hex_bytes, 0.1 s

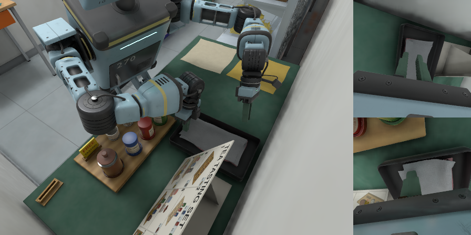R 8 685 488, -10 98 -15, 54 18 82, 0. L 232 614 477, -3 86 -50, -53 -44 -73, 18. Base. Camera 729, -3 78 62, 100 4 0

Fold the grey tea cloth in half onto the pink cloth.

8008008047F28077FEFFF800800800800800800D57800800800
